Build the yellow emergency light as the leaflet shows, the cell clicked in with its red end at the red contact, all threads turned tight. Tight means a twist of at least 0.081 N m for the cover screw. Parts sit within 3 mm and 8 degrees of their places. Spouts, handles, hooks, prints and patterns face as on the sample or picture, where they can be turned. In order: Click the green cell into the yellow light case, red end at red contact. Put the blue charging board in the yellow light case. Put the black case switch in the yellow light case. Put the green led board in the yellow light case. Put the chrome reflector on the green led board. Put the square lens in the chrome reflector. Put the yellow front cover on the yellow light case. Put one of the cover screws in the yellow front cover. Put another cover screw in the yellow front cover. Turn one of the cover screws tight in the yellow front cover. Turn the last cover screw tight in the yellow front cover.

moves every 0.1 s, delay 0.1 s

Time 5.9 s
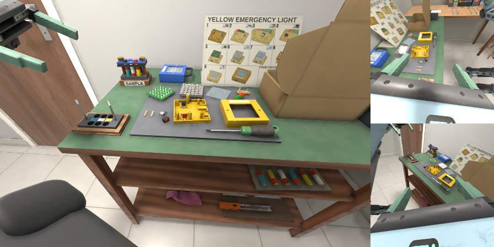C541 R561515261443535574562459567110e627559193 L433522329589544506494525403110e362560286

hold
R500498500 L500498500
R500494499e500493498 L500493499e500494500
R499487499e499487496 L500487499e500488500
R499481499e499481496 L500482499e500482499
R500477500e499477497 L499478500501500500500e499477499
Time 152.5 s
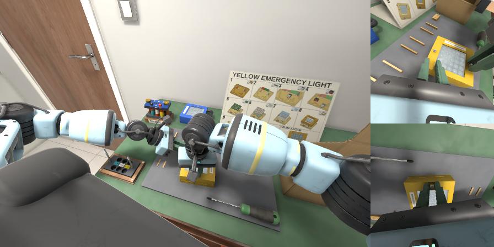C541 R504622316500600500401500487016e569561275 L499619344584555504506500400015e385562316

R500501500500519500500
R500501500500543500500
R500501500500556500497
R500501500500560500500
R500501500500560500500
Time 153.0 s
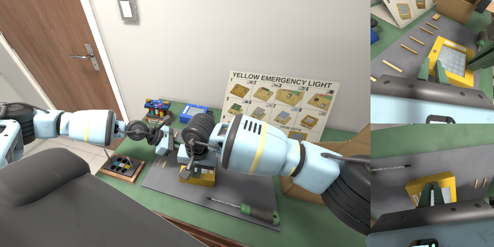C541 R504622316500600500404500528008e569562275 L499619344584555504506500400015e385562316

R499501500500560501500
R499501500500560501500
R499501500500560500500e499509498
R499501500500560500500
R500501501501560500500
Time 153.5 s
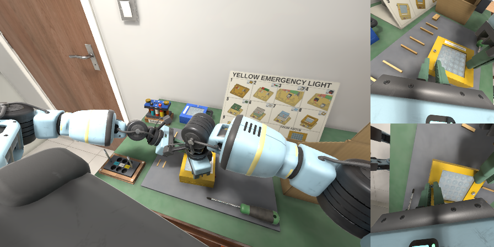C541 R504622316501600500483500599008e569565275 L499619344584555504506500400015e385562316

R500501501501560500500
R500501501501560500500
R500501501501561501500
R500501501501561501500
R500501501500560500500
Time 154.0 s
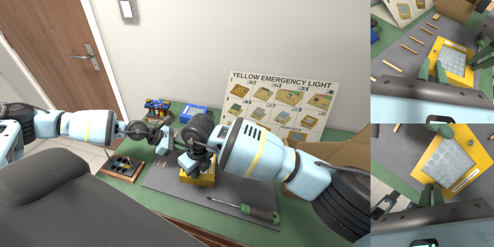C541 R504622316500600500582500558008e568569274 L499619344584555504506500400015e385562317

R500501501500560500500e497512498
R501501501500560500500
R501501501500560500500
R501501501500560500500
R500501501500559500500
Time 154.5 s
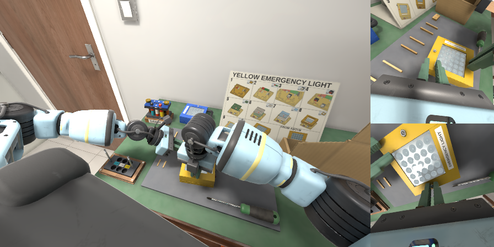C541 R504622315500600500588500452008e567574273 L499619344584555504506500400015e385562316

R500501500500541500500
R500501500500516500500
R501501500500503500500
hold
R501501500500498500507
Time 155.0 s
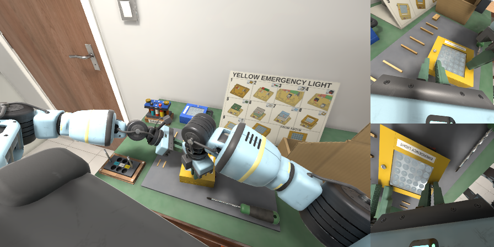C541 R504622316500600500547500411008e566577272 L499619344584555504506500400015e385562316

R500501500500479500500
R500500501500456500500
R500499501500443500500
R500500501500440500500
R500500501500440500500
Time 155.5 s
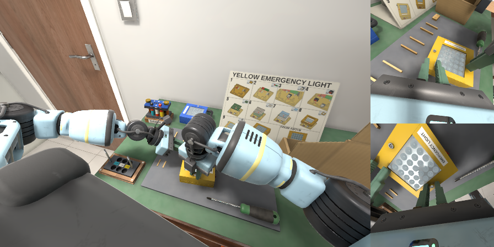C541 R504622315500600500585500448015e567574273 L499619344584555504506500400015e385562316

R500500501500440500500e501493501
R500500501500440500500
R500501500499440500500
R500501500499440500500
R500500501500440500500
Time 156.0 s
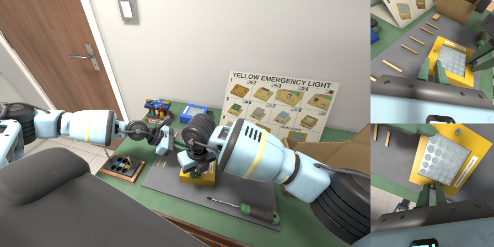C541 R504622316500600500584500554015e568569274 L499620344584555504506500400015e386562317

R500500501500440500500
R500500501500440500500
R500500501500440500500
R500500500500440500500
R500500500499440499500
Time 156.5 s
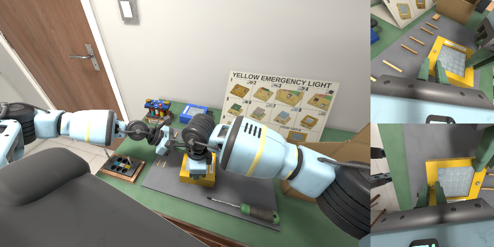C541 R504622316500600500488500599015e569565275 L499620344584555504506500400015e386562317

R500500501499440500500
R499500501499440500500
R500500501500440500500
R500500501500440500500
R500501500500442500500e501500500
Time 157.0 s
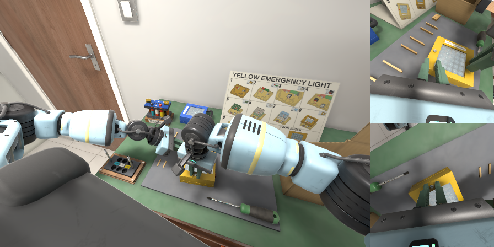C541 R504622316500600500406500533015e569561275 L499620344584555504506500400015e386562317

R500501500500459500500
R500501500500484500493
R500500501500514500500
R500500501500540500488
R500500501500554500500
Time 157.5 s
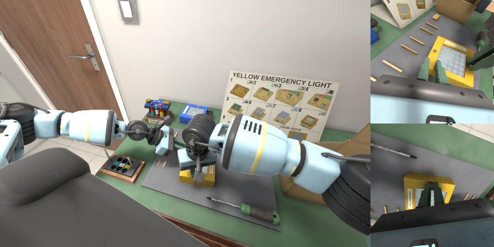C541 R504622316500600501401500485009e569561275 L499620344584555504506500400015e385562317

R500500501500559500500
R500500501500560500500
R500500501500560500500
R500500501500560501500
R500500501501561501500
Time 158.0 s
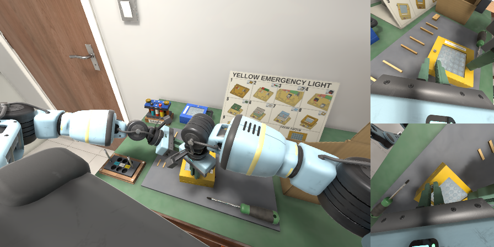C541 R504622316501600500438500579008e569563275 L499620344584555504506500400015e385562317

R500500501501560500500
R500500501501560500500
R500500501501560500500
R500500501501560500500e500511498
R500500500501560500500
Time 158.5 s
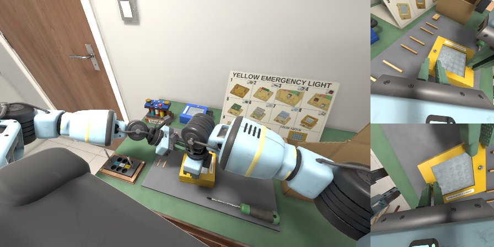C541 R504622316500600499544500590008e568566274 L499619344584555504506500400015e386562317

R500500500501561500500
R500500500501560500500
R500500500500560500500
R500500500500560500500
R500500500500560500500
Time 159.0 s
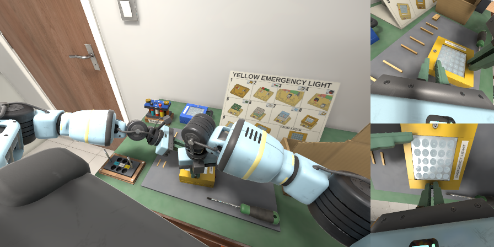C541 R504622315500600500600500499008e568572273 L499619344584555504506500400015e385562316

R500500500500560500500
R500500500500560500500
R500500500500545500500
R500500500500521500500
hold
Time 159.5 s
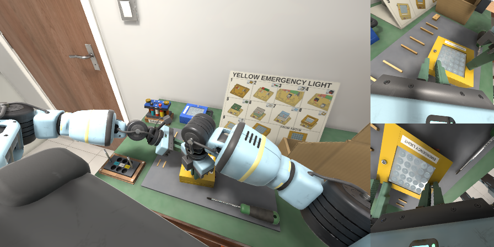C541 R504622316500600500551500414008e566576272 L499619344584555504506500400015e385562316

hold
R500500500500475500510
R500500500500450500507
R500500500500440500500
R501500501500440500500e502492502
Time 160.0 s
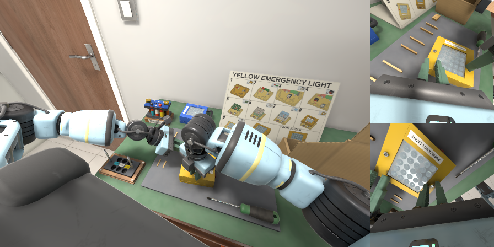C541 R504622315500600500575500434015e567574272 L499619344584555504506500400015e385562316

R501500501500440500500
R500501501499440500500
R500500501499440500500
R500500501500440500500
R500500501500440500500
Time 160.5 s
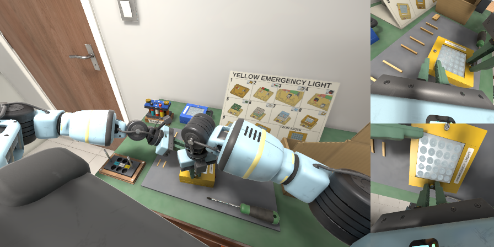C541 R504622316500600499592500538015e568570274 L499619344584555504506500400015e385562316

R500500500500440500500
R500500501500440500500
R500500501499440500500
R500500501499439500500
R500500500500440500500
